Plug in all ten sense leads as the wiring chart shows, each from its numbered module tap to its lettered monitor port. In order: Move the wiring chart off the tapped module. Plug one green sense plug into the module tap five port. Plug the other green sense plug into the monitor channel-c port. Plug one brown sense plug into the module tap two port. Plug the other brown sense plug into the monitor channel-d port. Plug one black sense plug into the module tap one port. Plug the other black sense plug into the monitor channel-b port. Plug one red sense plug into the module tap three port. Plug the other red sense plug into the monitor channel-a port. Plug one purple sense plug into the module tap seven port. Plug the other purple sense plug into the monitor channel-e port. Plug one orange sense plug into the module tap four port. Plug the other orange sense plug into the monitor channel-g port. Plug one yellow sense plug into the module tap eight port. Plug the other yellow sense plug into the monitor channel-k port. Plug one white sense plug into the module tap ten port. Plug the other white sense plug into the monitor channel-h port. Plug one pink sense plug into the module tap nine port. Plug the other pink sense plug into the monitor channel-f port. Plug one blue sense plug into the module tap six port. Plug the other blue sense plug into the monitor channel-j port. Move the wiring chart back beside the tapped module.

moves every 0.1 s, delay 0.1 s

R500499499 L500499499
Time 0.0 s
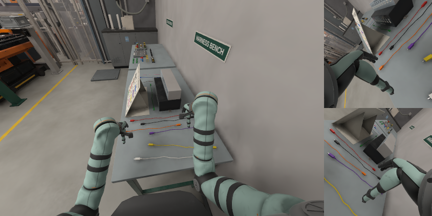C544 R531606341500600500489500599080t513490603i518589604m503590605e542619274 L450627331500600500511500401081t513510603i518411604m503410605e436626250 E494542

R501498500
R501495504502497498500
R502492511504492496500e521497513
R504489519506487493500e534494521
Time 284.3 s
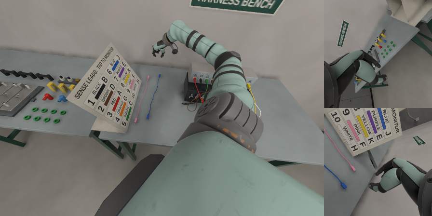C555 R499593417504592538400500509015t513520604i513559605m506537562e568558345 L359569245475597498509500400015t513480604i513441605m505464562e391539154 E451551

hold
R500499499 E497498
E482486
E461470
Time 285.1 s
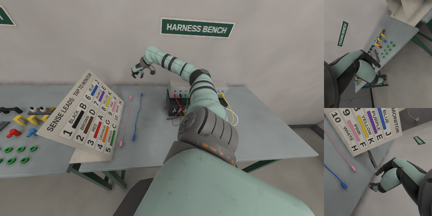C545 R461597411496592538401500489015t513520604i513559605m506537562e543562355 L358572214476597493529500404015t513480604i513441605m505464562e408543131 E440542

hold
hold
hold
hold
L501482497
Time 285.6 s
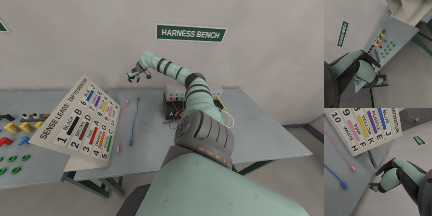C544 R459597410496592538401500488015t513520604i513559605m506537562e542562355 L359572212477597492530499404015t513480604i513441605m505464562e409543130 E439542

L502465496
L502464497
L501471497
L500482497
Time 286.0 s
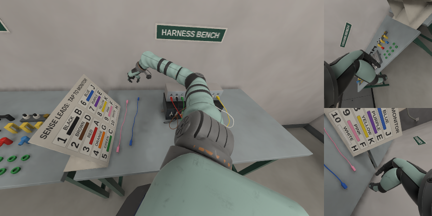C544 R459597410496592538401500488015t513520604i513559605m506537562e541562355 L359559211476597492530500404015t513480604i513441605m505464562e409539132 E439542

L500492498
hold
hold
L501499499501500501500
hold
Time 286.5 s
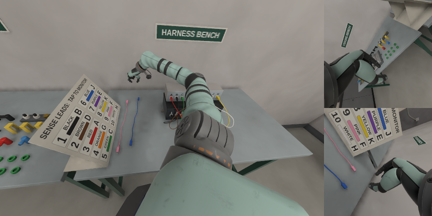C544 R459597410496592538401500488015t513520604i513559605m506537562e542562355 L359557211476597493530500404015t513480604i513441605m505464562e409538132 E439542

hold
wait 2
L501499498
L500499497
hold
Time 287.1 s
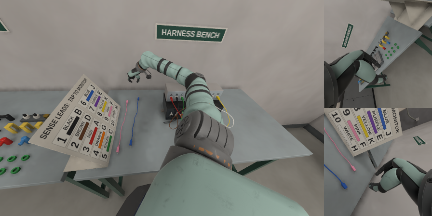C544 R459597410496592538401500488015t513520604i513559605m506537562e542562355 L359557211476597493530501404015t513480604i513441605m505464562e409538131 E439542

hold
L501499499
hold
R497504499
R489516499
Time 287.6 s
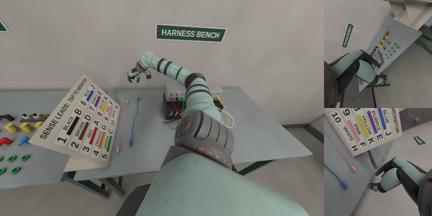C544 R458598410496592538401500488015t513520604i513559605m506537562e541563355 L359557211476597493530501404015t513480604i513441605m505464562e409538131 E439542

R480530499499501500500
R472542498498502500500
R468548498498502500500
R468550498499501500500
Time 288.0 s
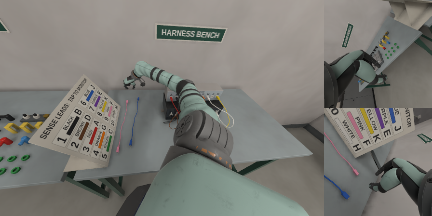C544 R445619410497594535401500490015t513520604i513559605m506537562e528574354 L359557211476597493530501404015t513480604i513441605m505464562e409538131 E439542

R475544498499501500500
R488532498
R497520498
R501510499501500501500
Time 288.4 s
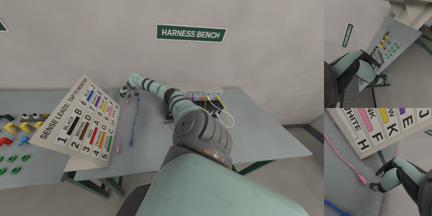C544 R440632409497594534400500491015t513520604i513559605m506537562e519582351 L359557210476597493530501404015t513480604i513441605m505464562e410538131 E439542

R501503499
hold
hold
hold
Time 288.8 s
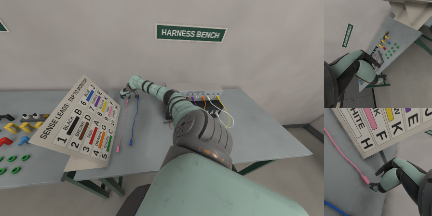C544 R440634409497594535400500491015t513520604i513559605m506537562e518583351 L359557210476597493530501404015t513480604i513441605m505464562e410538131 E439542

hold
hold
R501508500
R501518500
R500518500
